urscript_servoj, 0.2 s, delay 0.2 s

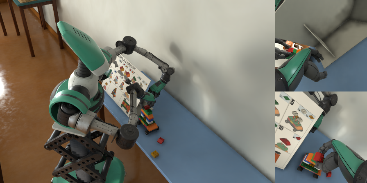R joints 80 8 -87 111 41 -78 63, 357 177 156, 1 2 -100, 76 65 2, 29, tips 15 23 124, 24 67 126, 6 67 125, -10 44 56, -22 42 50. L joints 95 71 -108 89 120 -92 -126, 378 365 83, -1 1 -100, 77 64 0, 41, tips 15 -19 124, 24 -75 125, 6 -75 125, -10 -40 66, -21 -39 60. Torso joints 244. Base. Camera 519 -1072 1285, -14 77 -63, 98 20 3
servoj([1.3963, 0.1377, -1.5139, 1.9430, 0.7192, -1.3633, 1.0993]) # right
rq_move(177) # right
set_thumb([0.015, 0.023, 0.124]) # right
set_index([0.024, 0.067, 0.126]) # right
set_middle([0.006, 0.067, 0.125]) # right
set_ring([-0.010, 0.044, 0.056]) # right
set_little([-0.022, 0.042, 0.050]) # right
servoj([1.6565, 1.2390, -1.8783, 1.5564, 2.0969, -1.6059, -2.2076]) # left
rq_move(146) # left
set_thumb([0.015, -0.019, 0.124]) # left
set_index([0.024, -0.075, 0.125]) # left
set_middle([0.006, -0.075, 0.125]) # left
set_ring([-0.010, -0.040, 0.066]) # left
set_little([-0.021, -0.039, 0.060]) # left
set_torso([0.244])
set_base([0.000, 0.000, 0.0000])

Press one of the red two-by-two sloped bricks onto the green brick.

servoj([1.4619, 0.1332, -1.4338, 1.9619, 0.7932, -1.4761, 1.1533]) # right
rq_move(126) # right
set_thumb([0.015, 0.012, 0.124]) # right
set_index([0.024, 0.081, 0.125]) # right
set_middle([0.006, 0.080, 0.125]) # right
set_ring([-0.010, 0.043, 0.058]) # right
set_little([-0.021, 0.039, 0.053]) # right
servoj([1.6537, 1.2360, -1.8795, 1.5528, 2.0972, -1.6039, -2.2094]) # left
rq_move(147) # left
set_index([0.024, -0.074, 0.125]) # left
set_torso([0.245])
set_base([0.000, 0.000, -0.0004])
